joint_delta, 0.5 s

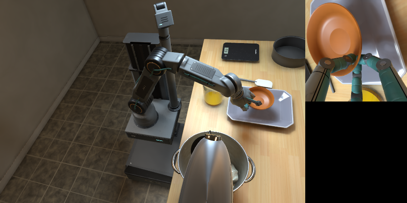R joints -79 21 85 11 68 105, 65 574 86, -36 38 -85, 43 -74 -51, 0, tips 0 -8 146, 5 4 145, -5 5 145. Torso joints 332. Camera 821 467 1011, -58 -30 -76, -27 95 -16

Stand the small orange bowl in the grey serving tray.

R470527546507395493536t500529480i470481470m530480471
